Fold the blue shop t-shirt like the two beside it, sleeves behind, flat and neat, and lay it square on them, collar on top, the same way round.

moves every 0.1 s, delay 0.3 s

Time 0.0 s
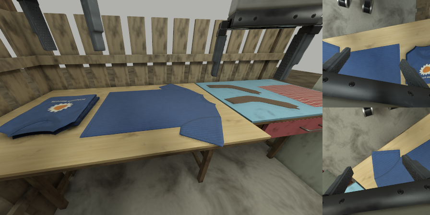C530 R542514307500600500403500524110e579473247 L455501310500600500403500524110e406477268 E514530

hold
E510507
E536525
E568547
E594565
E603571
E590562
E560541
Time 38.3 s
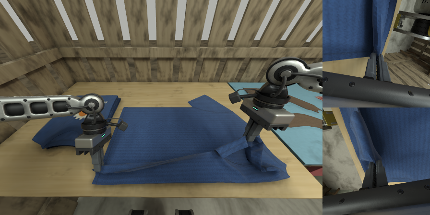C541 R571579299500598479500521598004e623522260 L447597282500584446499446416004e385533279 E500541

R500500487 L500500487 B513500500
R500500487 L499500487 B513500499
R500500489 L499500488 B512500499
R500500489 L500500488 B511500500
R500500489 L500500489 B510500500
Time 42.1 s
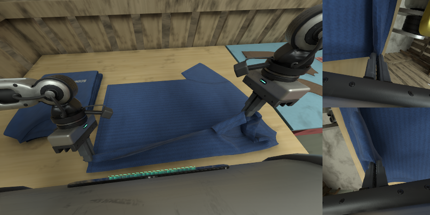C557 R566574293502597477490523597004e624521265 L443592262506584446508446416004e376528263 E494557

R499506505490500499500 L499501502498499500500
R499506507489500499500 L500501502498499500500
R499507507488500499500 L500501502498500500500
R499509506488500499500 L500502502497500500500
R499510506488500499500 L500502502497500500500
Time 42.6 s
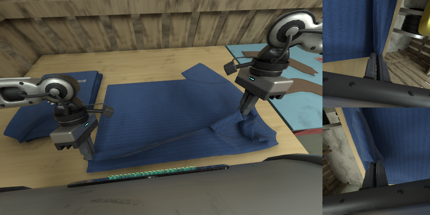C557 R565577295504592461491539592004e620519275 L443592263506582443508443418004e377528264 E494557

R499510507489500499500 L499502503497500500500
R500511508491500499500 L499502503497500499500
R500513508492500499500 L500503502497500499500
R499513508492500499500 L500503502497500500500
R499512507492500499500 L500503502497500500500
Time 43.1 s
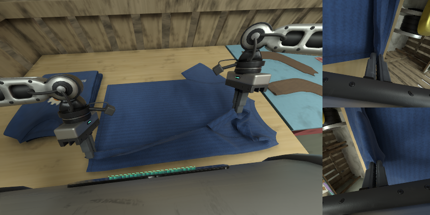C557 R564582299506581442492558581004e613520285 L443593265506579439508439421004e378529266 E494557

R500512506492500499500e487504515 L500503502497500500500
R500511505494500499500 L500502502497500500500
R499510504497500500500 L499502502497500500500
R499509503498499500500 L499502501497500500500
R500508504 L500501501498500499500
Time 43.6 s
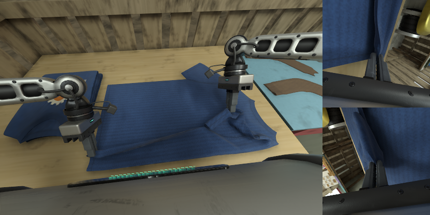C557 R564589303507571430493570571004e606524294 L443595266507576435508435425004e379531269 E494557

R500507503499500500500 L500501501498500499500
R500506502498500500500 L500501501498500500500
R500505502 L500501500498500500500
R500505502499500500500 L500501500498500500500
R500504501 L500500500498500500500
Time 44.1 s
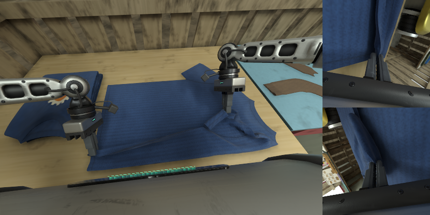C557 R564594305507569428493573568004e604526296 L443596266507573432507431428004e380532270 E494557

R500503500499500500500
hold
hold
hold
hold
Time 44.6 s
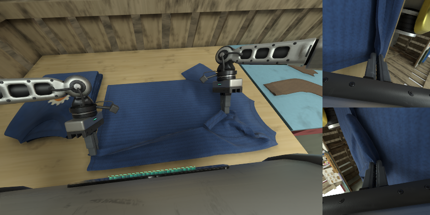C557 R564596305508567426493574567004e603527297 L443596267507571430507429430004e381532270 E494557

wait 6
R500499500500500500528 L500499500499500500528
R500498500
R500498500 L500498499500500500500
R500498499 L500498499
R500498499 L500498499
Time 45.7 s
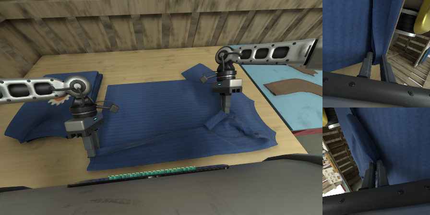C557 R564595305508567426493574567032e603527297 L443596267507570429507429430032e381532270 E494557

R500498499 L500498499
L500498500
R500499500 L500499500
hold
hold
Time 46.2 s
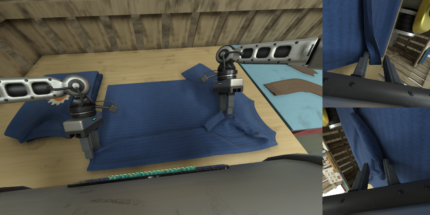C557 R564595305508567426493574567032e603527297 L443595266507571430507429430032e380532270 E494557

R499500507 L499500508
R499500515 L498499516
R498499518 L498499521
R498498516502500500500 L498499521501500500500
R498499513505500500500 L498499519504500500500
R499499511508500500500 L498498517508500501500
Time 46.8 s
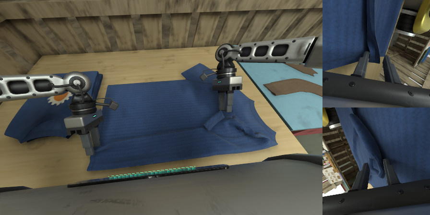C557 R564594309507567426493574567032e600527299 L442594271507571429507429430032e382532272 E494557

R499499509509500501500 L499498515509500501500
R499498508510501501500 L499497513510500501500
R500498507510501501500 L499497511509501501500
R500498506509500501500 L499497510509501501500
R500499504508500501500 L499497508508500501500
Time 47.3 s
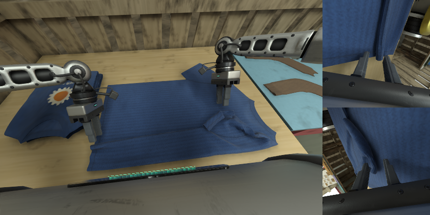C557 R563594315507575435492566575032e601525298 L441594280507578438508437423032e382529273 E494557

R499498503507500501500e505493495 L500496505507500501500
R500498502506500501500 L500496503506500500500
R500499502504500500500 L500497502505500500500e497494497
R500500501502500500500
R500500500501500500500
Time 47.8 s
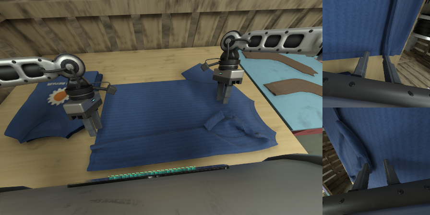C557 R563592318505585447492553584032e605522295 L441591284505587450508450414032e381527271 E494557

hold
hold
R503498497503500500500
R506496494506500501500
R508494491509500501500
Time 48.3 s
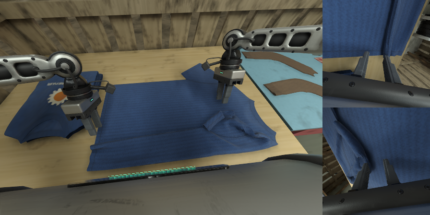C557 R563592318505587450492550586032e605522295 L441591285505588453509453412032e381526270 E494557

R509494490512500501500
R510493488514500501500
R512491486514500501500
R512491486514499502500
R512491487514499502500
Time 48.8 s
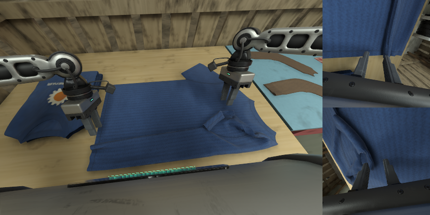C557 R566590314504593465491536593032e615520282 L441591285505588453509453412032e381526270 E494557

R511491488514500501500
R510492489512500501500
R508494491510500501500
R507495493507500501500
R504497496504500500500
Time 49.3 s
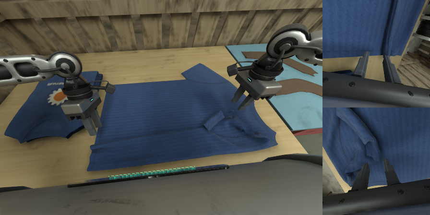C557 R572585308501599489490512599032e624523265 L441591285505588453509453412032e381526271 E494557

hold
hold
R499501498499503500538 L500500499501500500468
R498502496499505500500 L500500498
R497502496499507499500 L501499497
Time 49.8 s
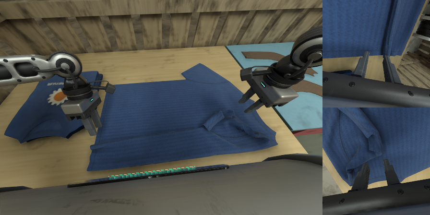C557 R575583305500600501490500599032e627526254 L441591285505588453509453412032e381526271 E494557

R497502496499508498500 L501499497
R497502495499509498500 L501500496
R497502494499509499500 L501500495501500500500
R496502494499510499500 L502500495
R496503494499512498500 L502499495
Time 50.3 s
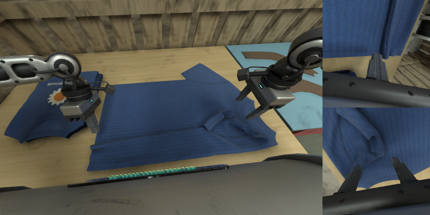C557 R574584303502600499501501600070e627526256 L441591283505589454509454412000e380526270 E494557

R496504494499513498500 L501499494501500500500
R497504493499513498500 L501500493
R497504493499513498500 L502500493
R496504494498514498500 L502500493501500501500
R496504494498515498500 L501500493
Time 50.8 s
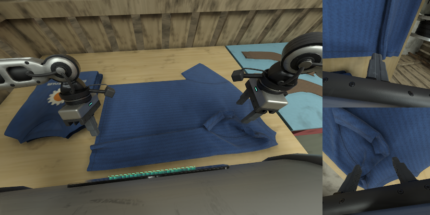C557 R572585300504600496520503598070e626525257 L442591281505589455509455411000e379526268 E494557

R497505493499516498500 L501500492501500500500
R497505493499516497500 L501500492
R497505494498515497500 L501500491501500500500
R498505494498514498500 L501500491
R499505494499513498500 L501500491501500500500
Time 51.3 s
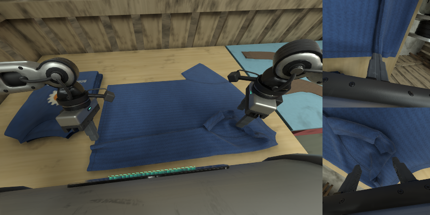C557 R570588296507599492549503587070e626525260 L443591276504590457509457410000e378526267 E494557

R498506494500510498500 L501501490
R498506495500508498500 L501502489
R499506495500508499500 L501503489
R499506496500508499500 L501504490
R499506497500507498500 L501504491
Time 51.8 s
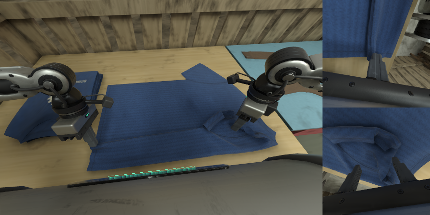C557 R569591292509599488568503573070e625525262 L443591271504591458509458410000e377527264 E494557

R499506498499506498500 L501504493
R500506499500505499500 L501504495
R501506500500503500500 L501505497
R501507500 L500506498
R500507500 L500506499
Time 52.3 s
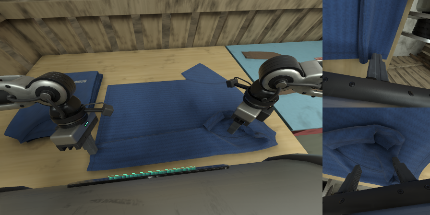C557 R568594291510599486577501563070e625526264 L444593266504591458509458410000e376528263 E494557

R499506500 L500506499
R500505500 L500507499
R500505500 L500507499
R500505500 L500506499
R500504500 L500505500
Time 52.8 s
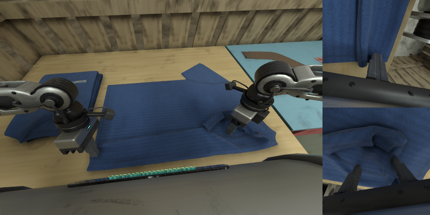C557 R568598291510599486578501562070e624527264 L444596265504591458509458410000e376529263 E494557

R500503500 L500504500e501499502
Re499497502 Le500498502
L500501500
hold
L500500500
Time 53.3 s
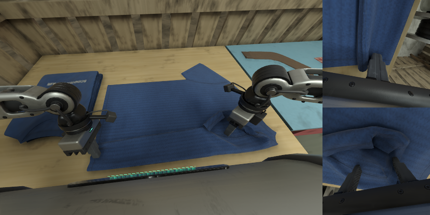C557 R569600291510599486578501562070e624526265 L444599265504591458509458410000e377529264 E494557

hold
hold
R498500503 L500500502
R496500506 L500500504
R494501507 L499500506
R493501507 L499500507
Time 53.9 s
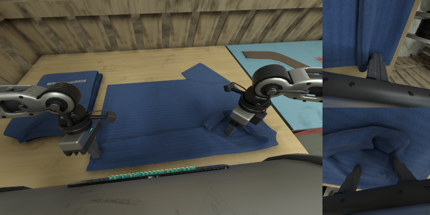C557 R568599291510599486578501562070e624525266 L444599265504591458509458410000e377529264 E494557

R493500508 L500500507
R493500510 L500500507
R493500510 L499500507
R492500510 L499500508
R491500511 L499500508500499500500
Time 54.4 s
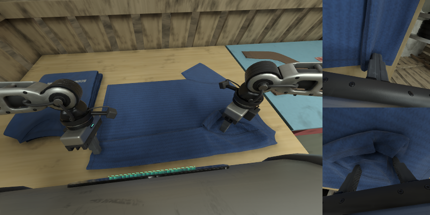C557 R565600295510599486578501562070e621524272 L444599269504591458509458410000e377529265 E494557

R491500511 L499500508
R491500511 L499500508
R491500511 L499500509
R491500512 L499500509
R491500512500500499500 L499500509
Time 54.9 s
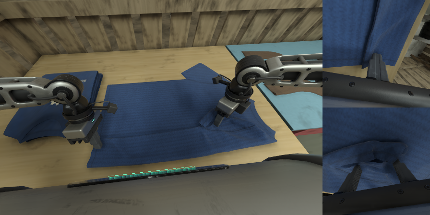C557 R560599301510599486578501562070e617523280 L443599273505591458510458410000e378529266 E494557

R491500512 L499500509
R491500512 L500500509
R491500511e490496512 L500500509
R491500511 L499500508
R492500511 L499500508
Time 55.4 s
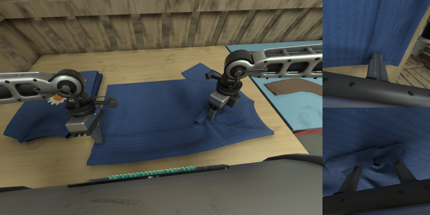C557 R555599308511598486578500562070e612523287 L443599278505591458510458410000e379529268 E494557

R492501510 L499500508
R492500510 L499500508
R492500509 L499500507
R493500508 L500500506
R494500508 L500500506
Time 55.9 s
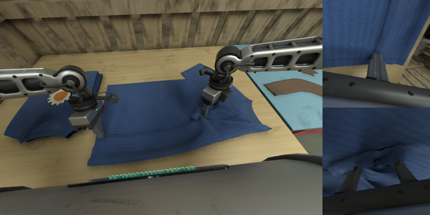C557 R551600313511598486578500562070e607522293 L442599283505591458510458410000e380529270 E494557

R495500508 L499500506
R495501507 L499500505
R497500504501500500500 L500500503
hold
hold
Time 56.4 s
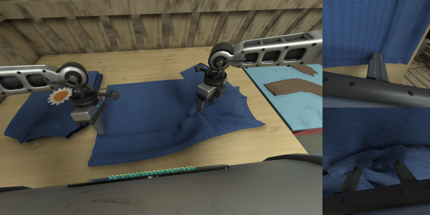C557 R547600317511598486578500562070e603522296 L442599286505591458510458410000e381529271 E494557

hold
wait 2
R503495496 L500494501
R507490492 L500487503
R510487489501500501500 L500485505501500500500
R510487489502500502500 L499487506503500500500
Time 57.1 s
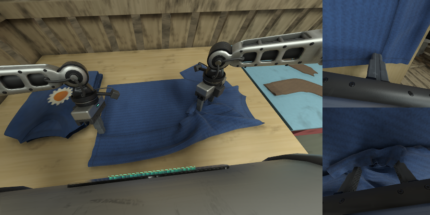C557 R548599317511599487578500562070e604522296 L442598286505591458510458410000e381529271 E494557

R510486491503500503500 L499488507505500501500
R509486493503500503500 L499489508506500501500
R507484497504498503500 L499490510507500501500e498490497
R504483500504496503500 L499491510507500501500
R502482501503495503500e505493490 L499493510507500501500
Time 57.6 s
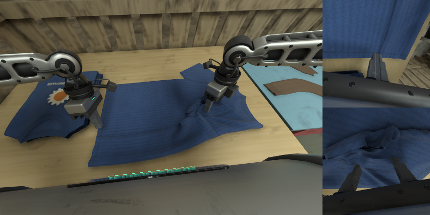C557 R553592312507599491579500562070e612520287 L442591290504593464510464407000e380525270 E494557

R501483501502495503500 L499494510507501501500
R500484501502495502500 L499496509506501500500
R501486501503496502500 L499497508506500500500
R500488500502497502500 L499499506505500501500
R500491500501497501500 L499500505504500501500
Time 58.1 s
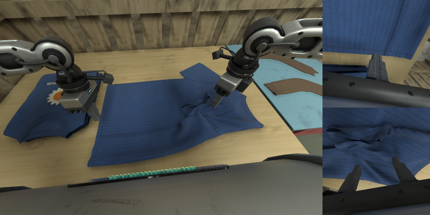C557 R554582312502600497573500568070e616517280 L441587295502597477510476403000e380522269 E494557

R500495500
L500500501
hold
hold
hold
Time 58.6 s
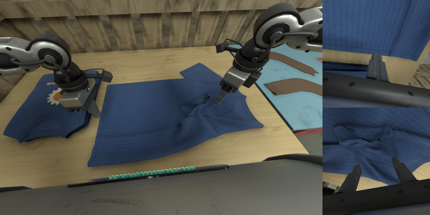C557 R554578312500600500570500571070e617517278 L441586297502598482510482402000e380521269 E494557

hold
R500500501
R500500502 L500500501 B499500500
R500500503 L500500503 B497500500
R499500504501500501500 L500500504 B496500500
R499500505 L499500505 B495500500
R500500506500500500500 L499500506 B494500500
R500500507 L499500507 B493500500
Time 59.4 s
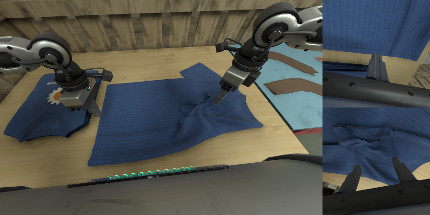C557 R554578314500600500570500571070e617517279 L441586298502598482510482402000e380521269 E494557

R499500508 L499500508 B492500500
R499500509 L499500509 B491500500
R499500510 L499500510 B490500500
R499500511 L499500511 B489500500
R499500512 L499500512 B487500500
